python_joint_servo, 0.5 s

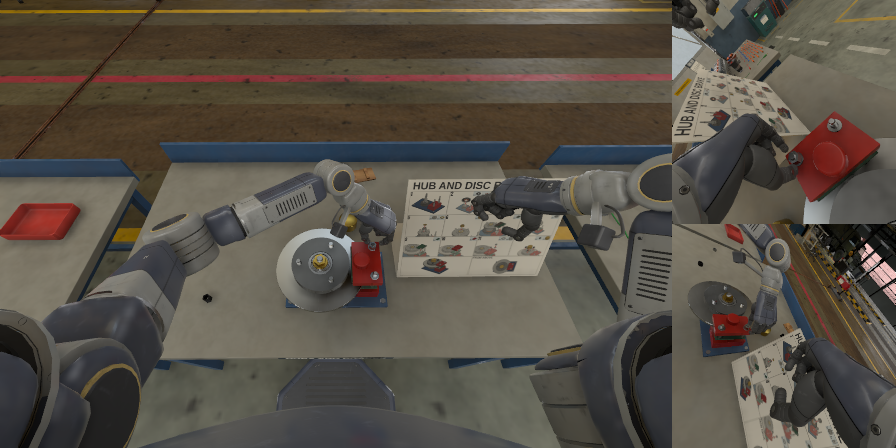R joints 82 47 -55 113 77 -101 -33, 381 -309 313, 0 0 -100, 70 71 0, 16, tips 17 25 107, 17 69 108, 6 43 74, -10 40 66, -21 39 60. L joints 8 55 -76 67 81 -62 -52, 442 -104 143, 0 0 -100, 16 99 0, 12, tips 17 -27 125, 15 -64 125, 7 -43 74, -10 -40 66, -21 -39 60. Torso joints 728. Base. Head 0 57. Camera 101 -1 756, 54 0 -84, 0 -100 0
right.servo_j([1.439, 0.818, -0.958, 1.972, 1.343, -1.763, -0.569])
right.gripper.move(0.016)
right.move_thumb(0.017, 0.025, 0.107)
right.move_index(0.017, 0.069, 0.108)
right.move_middle(0.006, 0.043, 0.074)
right.move_ring(-0.010, 0.040, 0.066)
right.move_little(-0.021, 0.039, 0.060)
left.servo_j([0.141, 0.958, -1.334, 1.172, 1.412, -1.079, -0.901])
left.gripper.move(0.012)
left.move_thumb(0.017, -0.027, 0.125)
left.move_index(0.015, -0.064, 0.125)
left.move_middle(0.007, -0.043, 0.074)
left.move_ring(-0.010, -0.040, 0.066)
left.move_little(-0.021, -0.039, 0.060)
torso.move(0.728)
base.move(0.000, 0.000, 0.000)
head.move(0.002, 0.999)

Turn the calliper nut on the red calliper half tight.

right.servo_j([1.442, 0.816, -0.958, 1.974, 1.344, -1.764, -0.570])
right.move_thumb(0.017, 0.024, 0.107)
right.move_middle(0.006, 0.044, 0.073)
right.move_little(-0.022, 0.039, 0.059)
left.servo_j([0.228, 0.923, -1.394, 1.307, 1.365, -1.074, -0.836])
left.gripper.move(0.009)
left.move_thumb(0.015, -0.030, 0.125)
left.move_middle(0.006, -0.043, 0.074)
left.move_little(-0.022, -0.039, 0.059)
